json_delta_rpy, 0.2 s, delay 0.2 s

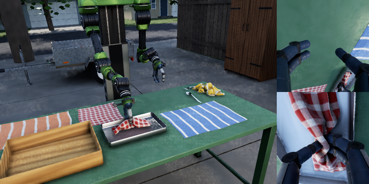R 766 -178 39, 24 0 -97, -97 8 -24, 0, tips 0 -7 143, 12 8 145, -12 9 145. L 449 189 133, 34 0 -94, 92 20 34, 49, tips 0 34 145, 12 -33 147, -12 -33 147. Base. Camera 1787 -504 673, -86 33 -39, 38 93 -5

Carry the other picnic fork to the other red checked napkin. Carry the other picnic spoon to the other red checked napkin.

{"right": {"position": {"x": 0.2, "y": -0.3, "z": 0.5}, "grip": 0.17}}
